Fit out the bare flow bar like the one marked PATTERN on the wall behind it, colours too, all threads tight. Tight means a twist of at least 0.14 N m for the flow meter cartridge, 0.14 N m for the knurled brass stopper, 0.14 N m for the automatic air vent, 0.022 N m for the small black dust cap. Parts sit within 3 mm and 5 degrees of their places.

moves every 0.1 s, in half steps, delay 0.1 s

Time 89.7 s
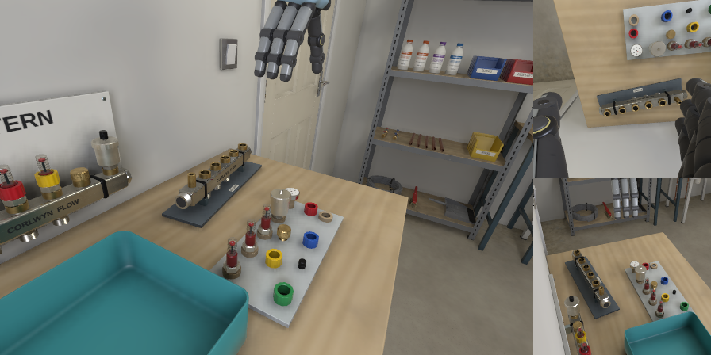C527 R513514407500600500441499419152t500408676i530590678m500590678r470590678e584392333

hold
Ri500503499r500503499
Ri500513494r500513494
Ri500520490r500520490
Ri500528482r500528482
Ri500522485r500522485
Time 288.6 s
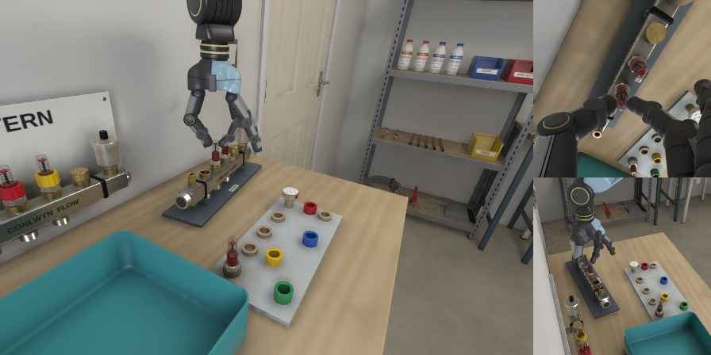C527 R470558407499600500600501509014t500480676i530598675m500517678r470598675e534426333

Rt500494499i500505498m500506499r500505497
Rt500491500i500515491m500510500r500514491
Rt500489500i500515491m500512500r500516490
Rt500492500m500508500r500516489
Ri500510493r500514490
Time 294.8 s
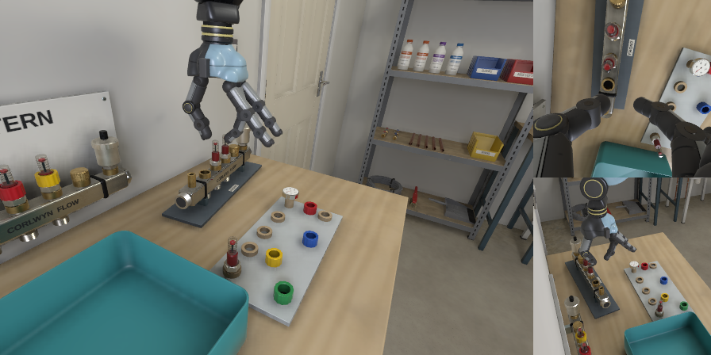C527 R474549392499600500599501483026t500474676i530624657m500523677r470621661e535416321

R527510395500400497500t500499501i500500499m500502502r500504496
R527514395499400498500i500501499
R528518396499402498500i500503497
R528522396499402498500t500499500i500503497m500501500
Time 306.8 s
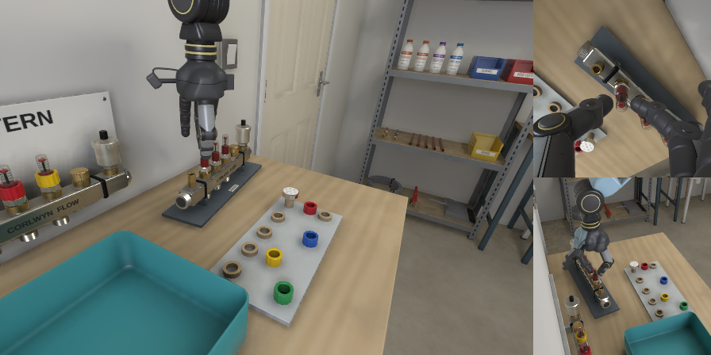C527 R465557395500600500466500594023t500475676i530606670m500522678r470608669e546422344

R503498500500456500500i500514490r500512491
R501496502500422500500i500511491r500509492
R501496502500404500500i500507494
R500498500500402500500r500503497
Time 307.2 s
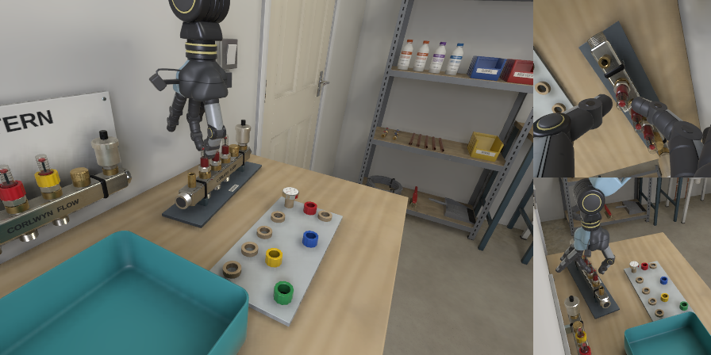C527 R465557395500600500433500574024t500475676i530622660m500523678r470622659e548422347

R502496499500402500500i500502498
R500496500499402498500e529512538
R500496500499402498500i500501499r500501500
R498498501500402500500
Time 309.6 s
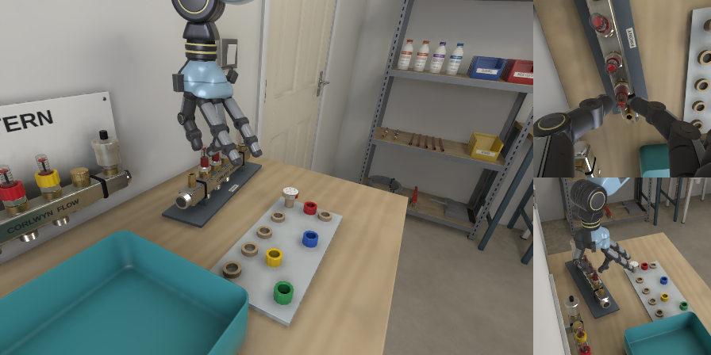C527 R466557395500600500579500439020t500477676i530625657m500520678r470625657e572445380

R500500500t500505500m500495500
Rt500505500m500495500
Rt500502500m500499500
Rt500503498i500499501m500493497r500499501
Rt500507496i500494505m500487494r500496504
Rt500511495i500493506m500482492r500491507
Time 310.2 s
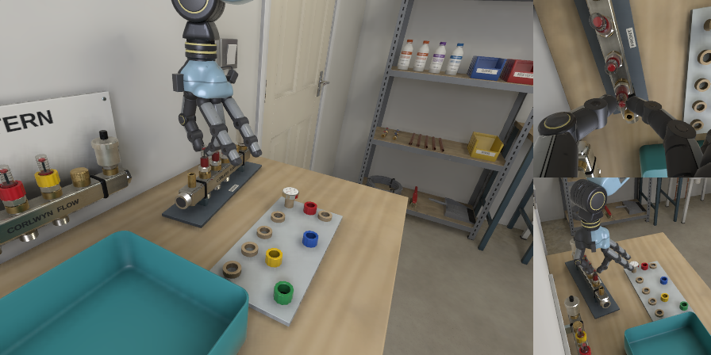C527 R466557395500600500579500439012t500481676i530624657m500516679r470625657e572445380

R500500500500504500500i500492506r500491507
R500500500500532500500i500492506r500492506e485474479
R500498500500566500500i500492506r500492506
R500498500500588500500i500492505r500492505
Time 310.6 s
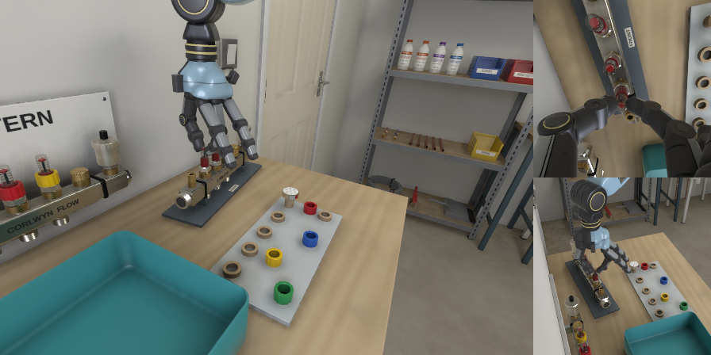C527 R466557395500600500573500432009t500482675i530616664m500515677r470615665e571443378

R500498500500594500500i500492505r500492505
R500498500501594502500i500492505r500492505
R500498500501594502500i500492505r500492505
R500500500500594500500i500492505r500492504
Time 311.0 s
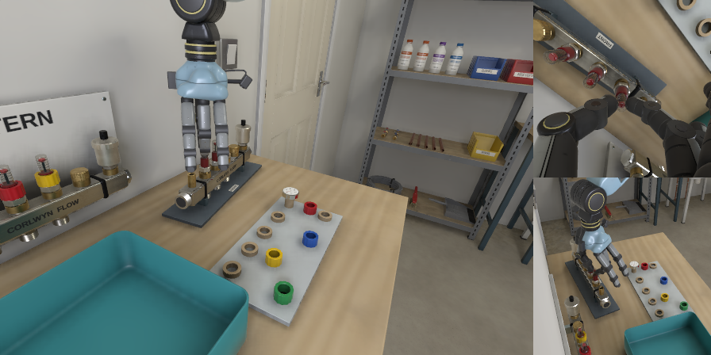C527 R465557395500600500517500401009t500482675i530606670m500515677r470606671e567436372

R501500502500594500500i500492504r500495502
R500500500500594500500
R501498502500594500500i500496502r500496502e481482474
R501500502500596500500
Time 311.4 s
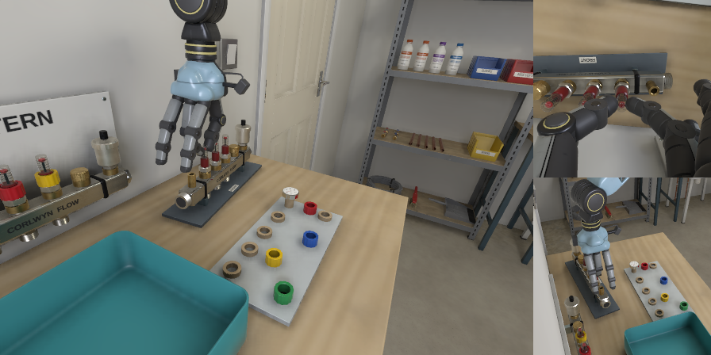C527 R465557395500600500451500413009t500482675i530597675m500515677r470598675e562431366

R501500502500598500500
R503498500500598500500
R503500500500598500500
R503500500500598500500
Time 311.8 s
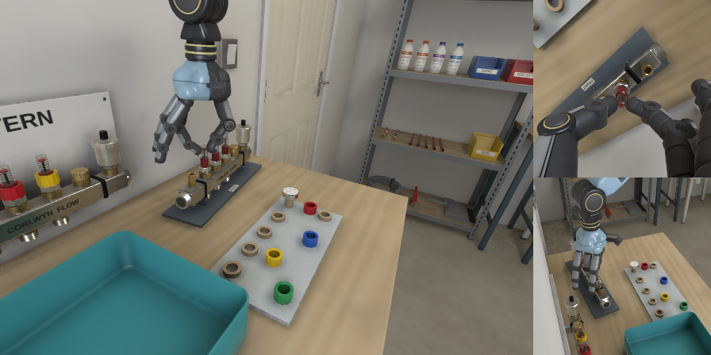C527 R465557395500600500406500466009t500483675i530596676m500515678r470595677e557427359

R503498500502598499500e477486469
R503500500502598499500
R503500500500598500500
R503498500500598500500
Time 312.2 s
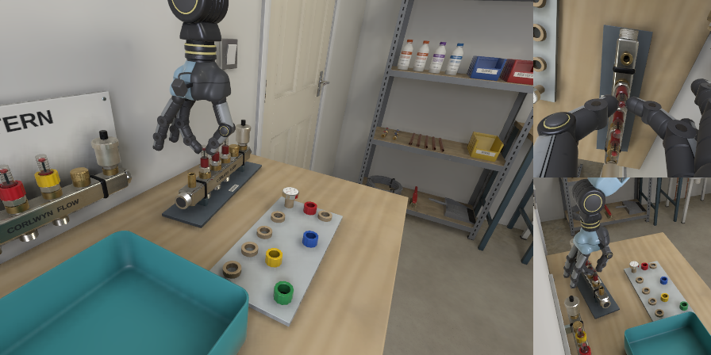C527 R465557395500600500407500536009t500483675i530596676m500515678r470595677e552424353

R503498500500598500500
R503498500500598500500t500509497i500499500m500485494
R503498500500570500500t500504499m500493498
R503498500502532499500t500500499i500501500m500501500
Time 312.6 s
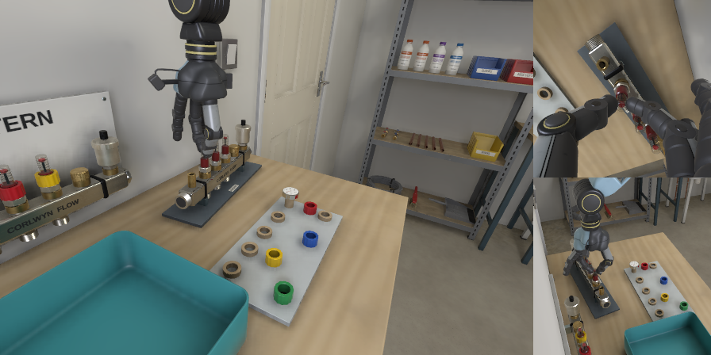C527 R465557395500600500453500588009t500482675i530595676m500515678r470595677e547422346

Rt500499500i500501500
hold
Rt500499500m500500499
Rt500498500m500502500
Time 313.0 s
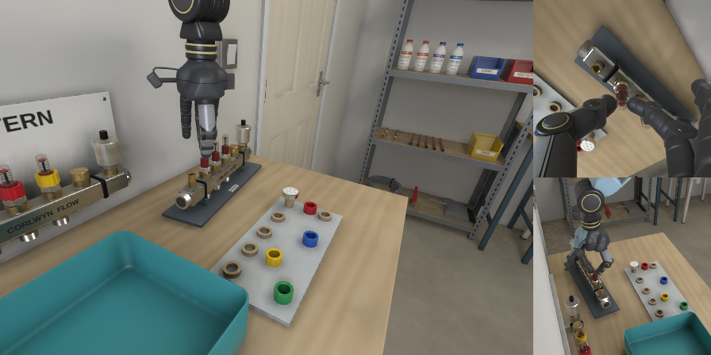C527 R466557395500600500466500594013t500481675i530596676m500517678r470595677e546422344

Rt500495500i500505497m500506500r500506497
Rt500494500i500516491r500517491
Rt500496500i500517490r500517491
R500500500500498500500i500516490r500516490
R500500500500472500500i500514490r500511492
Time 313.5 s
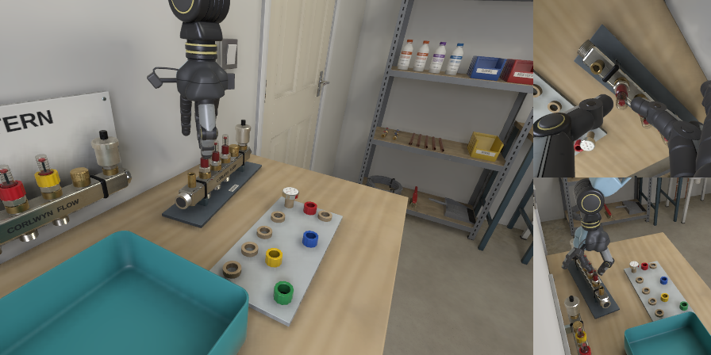C527 R466557395500600500466500594023t500476676i530608670m500522678r470608670e546422344

R500498500500434500500i500512491
R500498500500408500500r500506495e531506537
R500496500500402500500i500504496r500505496
R500498500499402498500r500505496
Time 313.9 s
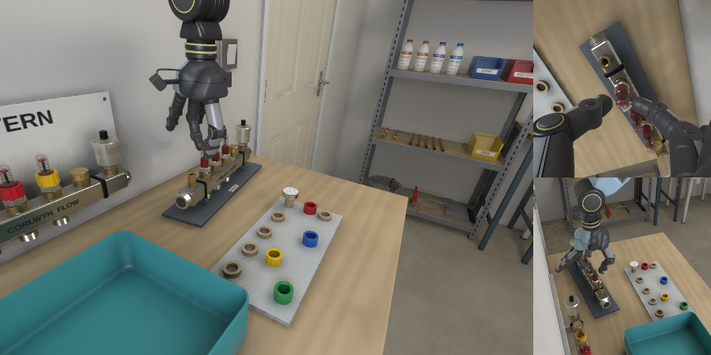C527 R465557395500600501432500573024t500475676i530623659m500523678r470618663e549423348

R500496500499402498500i500503497r500505496
R500496500500402500500i500505496r500505496
R500496500500402500500
R502500499499402498500i500503497
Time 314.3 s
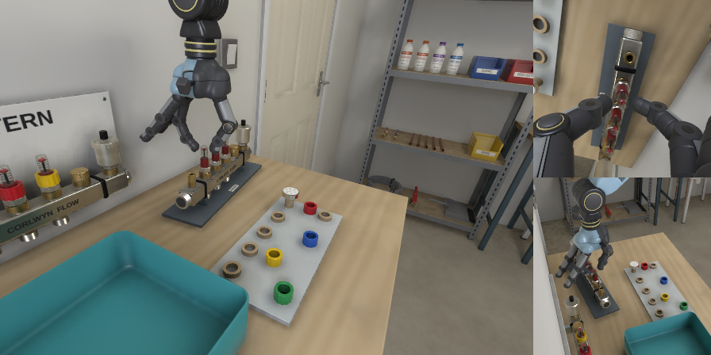C527 R465556395500600501401500510024t500475676i530622660m500523678r470623659e555424355

R499502498499402498500r500502498
R500500500500402500500e528520537
R500498500500402500500
R501500502500404500500
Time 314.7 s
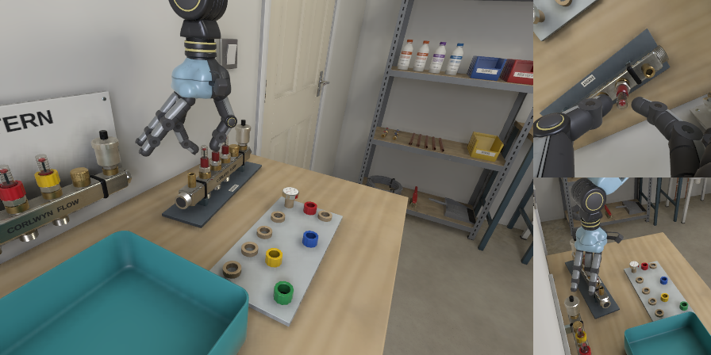C527 R465556395500600500418500442024t500475676i530625657m500523678r470623659e560428361

R498500501499406498500r500503497
R499502498499406498500
R499502498500406500500
R500504500500406500500e524526532
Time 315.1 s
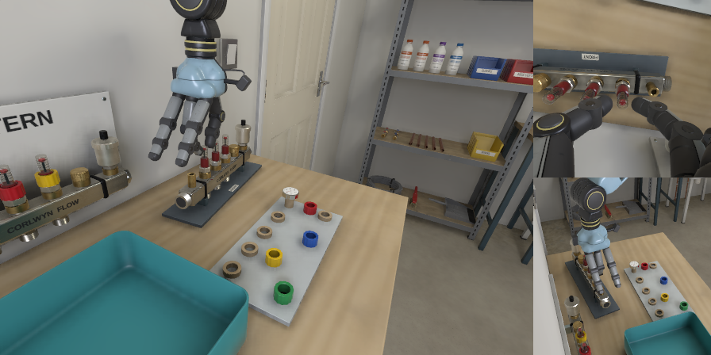C527 R465556395500600500474500403024t500475676i530625657m500523678r470623659e564433368

R502504499500406500500
R501504502499408498500
R500502500500408500500
R499502498500410500500e527546540
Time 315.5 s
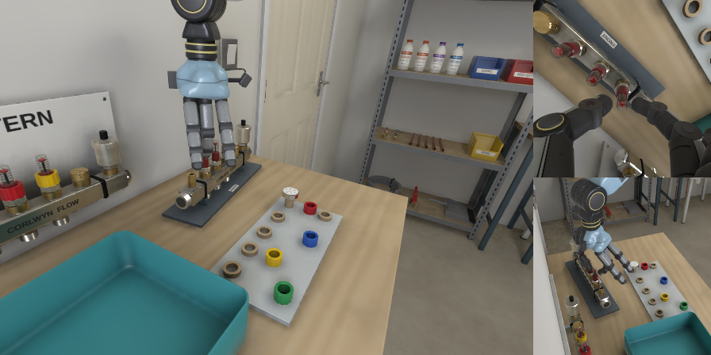C527 R466557395500600500541500409024t500475676i530625657m500523678r470622659e568438374

R500504497500430500500e526546538
R503504503500464500500
R500498500
hold
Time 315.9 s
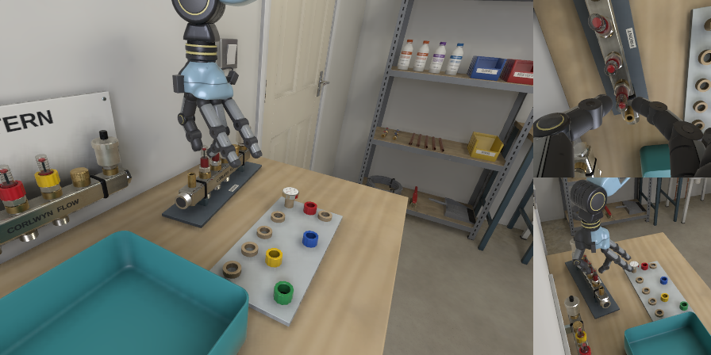C527 R466557395500600500579500439024t500475676i530625657m500523678r470622659e572445380

hold
Rt500503500m500497500r500502498
Rt500504500m500495500
hold
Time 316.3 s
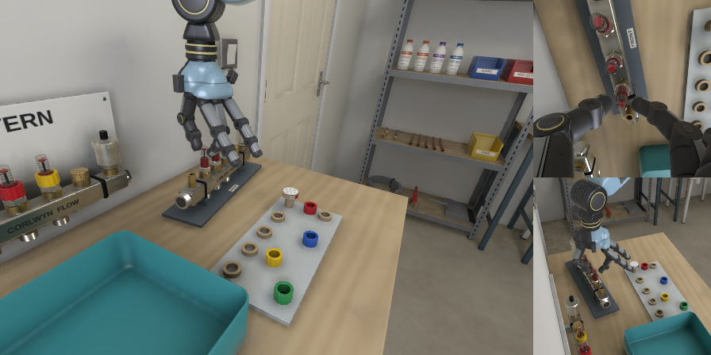C527 R466557395500600500579500439024t500475675i530625657m500522678r470622659e572445380

Rt500504500m500495500
Rt500504500m500495500
Rt500504500m500495500
Rt500504500m500499500
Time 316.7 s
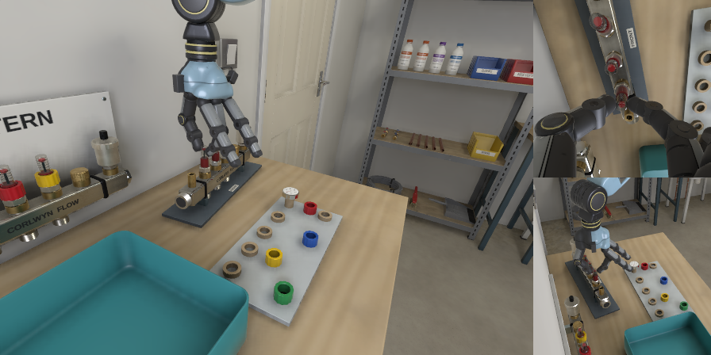C527 R466557395500600500579500439014t500480675i530625657m500517678r470621660e572445380

Rt500502499i500499501m500495498
Rt500506497i500494505m500489495r500499500
Rt500509496i500493506m500482492r500496504
R500502500500520500500t500510496i500493506r500493506e489482486
R500500500500554500500i500492506m500483493r500493505e477464469
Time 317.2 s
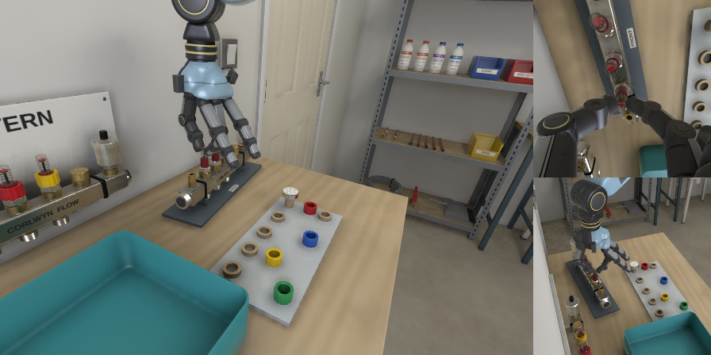C527 R466557395500600500579500438010t500482675i530620661m500515677r470617663e572445380

R500498500500582500500i500492506r500493505
R500500500500592500500i500492506r500493504
R500500500500594500500i500492505r500493504
R500500500500594500500i500492505r500493504
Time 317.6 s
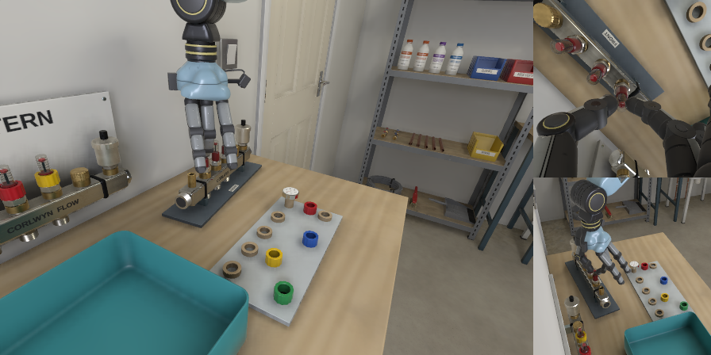C527 R466557395500600500532500405009t500482675i530611668m500515677r470609669e568438374

R500500500500594500500i500492505r500492504
R500500500500594500500i500492504r500493504e482480476
R500500500501594502500i500494503r500494503
R501500502501594502500r500494503
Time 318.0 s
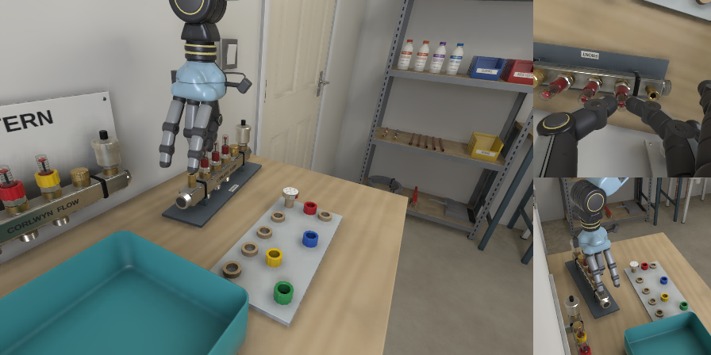C527 R465557395500600500465500406009t500482675i530601674m500515677r470600674e564433368

R501500502500596500500i500496502r500496502
R501500502500598500500
R501500502500598500500
R503500500500598500500
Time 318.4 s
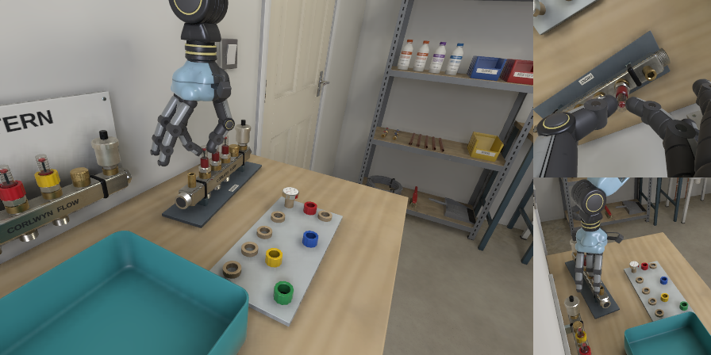C527 R465557395500600500413500451009t500482675i530597676m500515678r470596676e559428362

R501500502500598500500e479486471
R503500500500598500500
R503500500500598500500
R503500500500598500500
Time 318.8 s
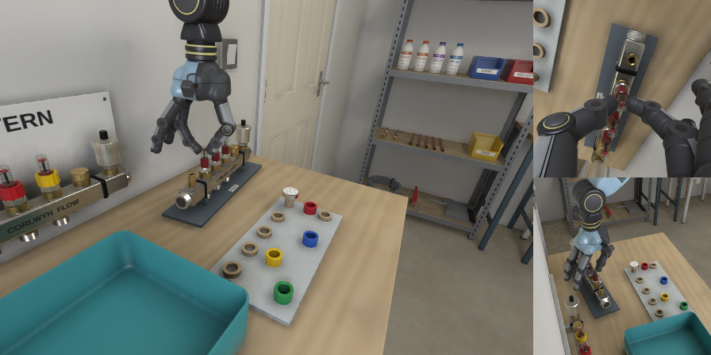C527 R465557395500600500402500520009t500482675i530596676m500515678r470596676e554425355

R503500500500598500500
R503500500500598500500
R503500500500598500500e477494469
R503498500502584499500t500506498i500499500m500490496r500499500
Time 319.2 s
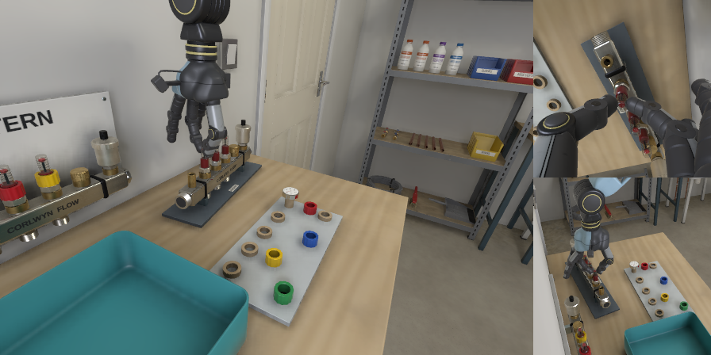C527 R465558395499600500439500580009t500482675i530596676m500515678r470596676e549423348

R504498502502546499500t500501500i500499500m500498500r500499500
R503500500500514500500t500499500i500501500m500501500r500501500
R503500500i500501500r500501500
Rt500499499m500501499
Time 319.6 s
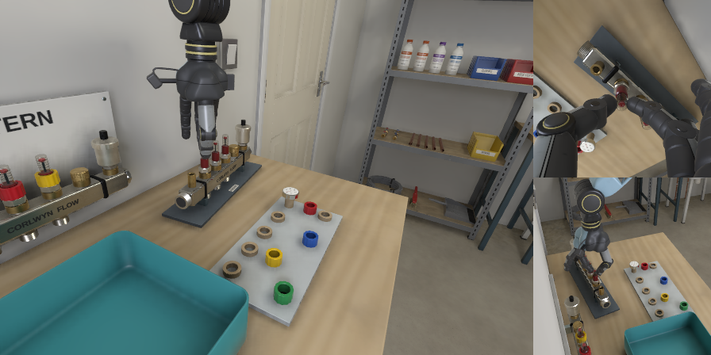C527 R465557395500600500466500594012t500481676i530596676m500516678r470596676e546422344

hold
Rt500496500m500504500
Rt500496500m500504500
Ri500503498m500504500r500503498
Ri500515491m500503500r500515491
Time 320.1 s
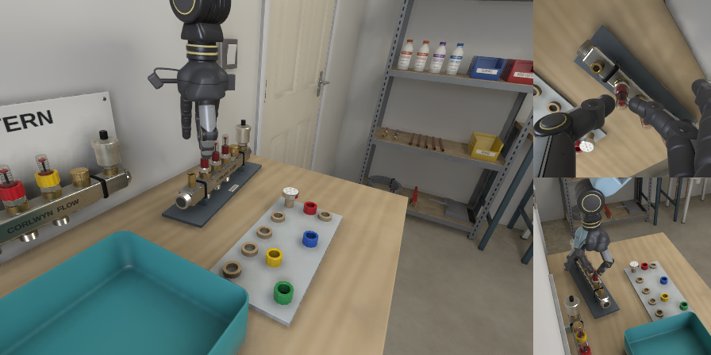C527 R466557395500600500465500594018t500478675i530596676m500519678r470596676e546422344

R500500500500486500500i500517490r500521487
R500498500500450500500i500516490r500519488
R500498500500416500500t500499500i500514490r500514490
R503496500499402498500t500499501i500512491r500510492
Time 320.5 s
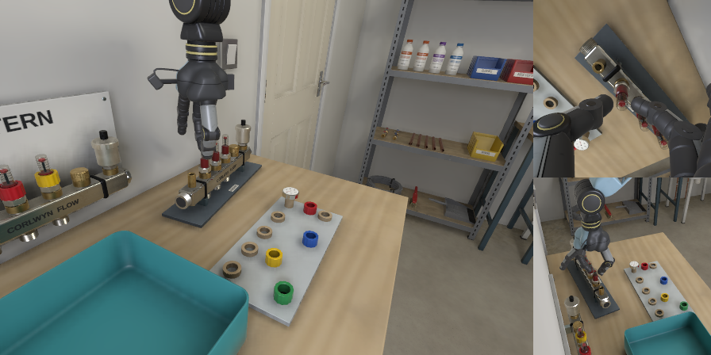C527 R465557395500600500451500587023t500476675i530612667m500522678r470614665e547422346

R502496499499402498500i500509493
R500496500500402500500
R500498500500402500500e528512537
R500498500500402500500r500501499
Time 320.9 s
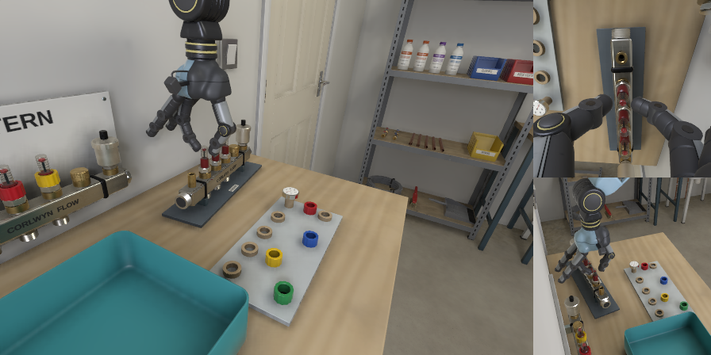C527 R465557395500600500406500534024t500475676i530624657m500522678r470623658e553424352

R500498500500402500500
R500500500500402500500
R500500500500402500500
R500500500500402500500
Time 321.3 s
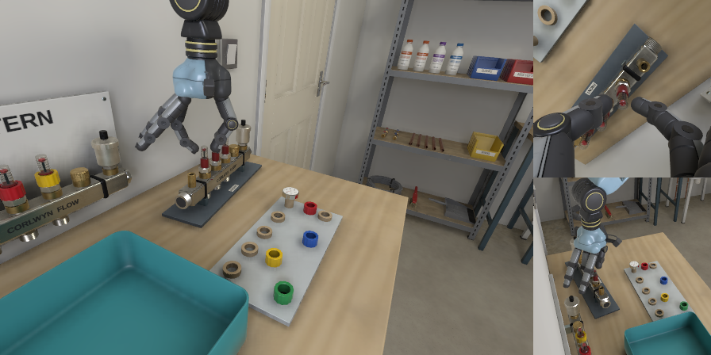C527 R466556395500600500407500464024t500475676i530624657m500522678r470624657e558427359

R500500500499404498500e524524535
R499500498499406498500
R498500501500406500500
R500502500500406500500
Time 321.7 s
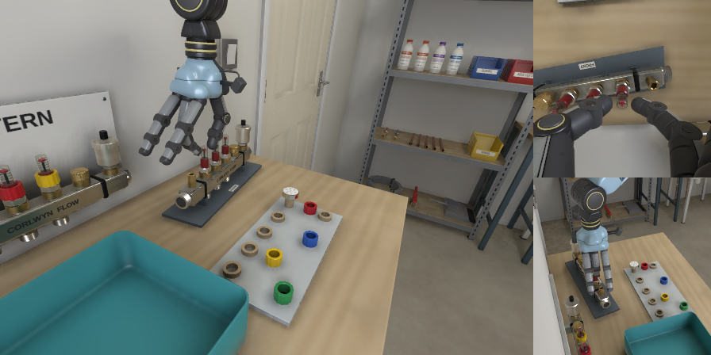C527 R465556395500600500452500412024t500475676i530624657m500522678r470624657e563431366

R500502500500406500500e521526532
R500504500500406500500
R501504502500406500500
R502504499500408500500
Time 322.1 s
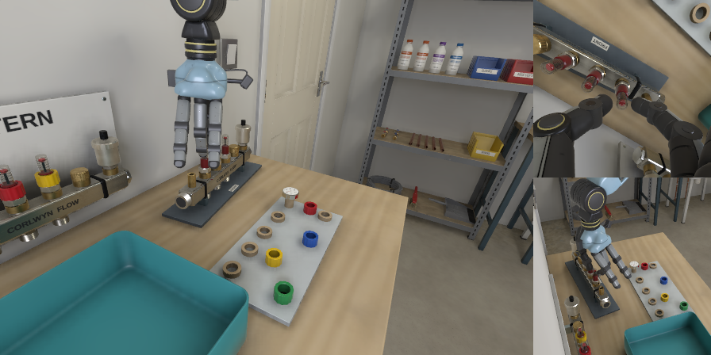C527 R465557395500600500519500402024t500475676i530624657m500522678r470624657e567436372

R499504498500410500500e524540535
R499502498500418500500e527552542
R501502502500450500500
hold
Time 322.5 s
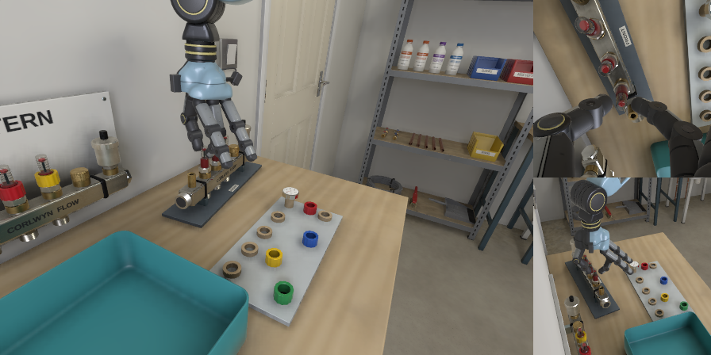C527 R466557395500600500574500433024t500475676i530624657m500522678r470624657e572444379

hold
Rt500503500m500499500
Rt500505500m500496500
R500500500500500500500t500505500
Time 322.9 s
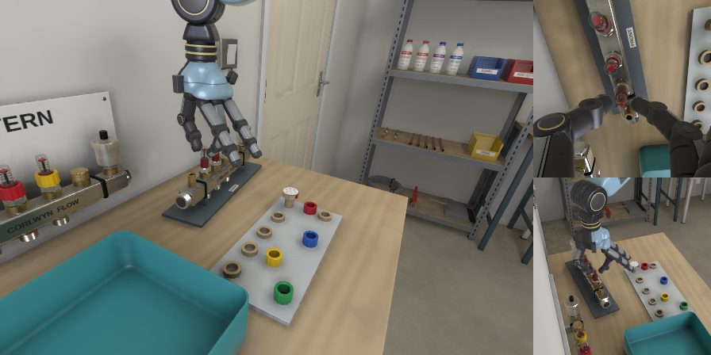C527 R466557395500600500579500439023t500476676i530624657m500522678r470624657e572445380

Rt500505500m500496500
Rt500505500m500496500
Rt500505500m500496500
Rt500500499m500496500
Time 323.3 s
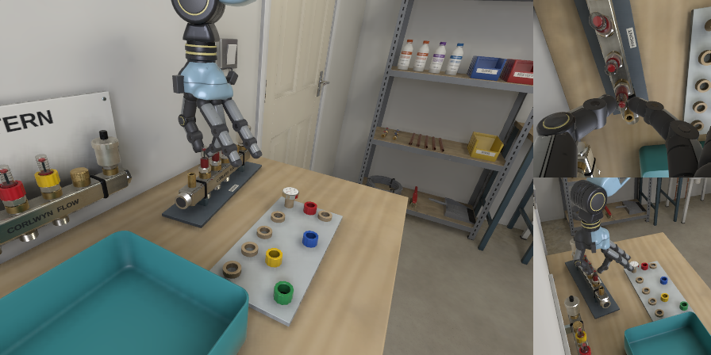C527 R466557395500600500579500439014t500481676i530624657m500518678r470624657e572445380

Rt500503499m500497499
Rt500507497i500498502m500491496r500496504
Rt500512495i500493506m500485493r500493506
R500500500500508500500t500513495i500491508m500484493r500493506
R500500500500540500500i500491507r500492506e481468474
